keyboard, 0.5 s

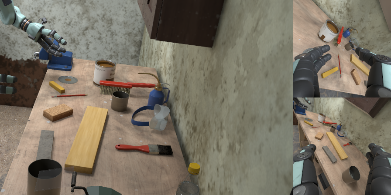R -366 488 957, 68 31 67, 73 -41 -55, 152, tips 0 -92 177, 15 90 178, -15 90 178. L -317 605 1702, 92 37 -15, 20 -74 -64, 75, tips 0 52 177, 15 -46 178, -15 -46 178. Camera 1672, 7 43 90, 99 -17 0

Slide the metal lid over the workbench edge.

L> d24 f31 w17 k13 q12 j4 x7 thumb 0 -2 0
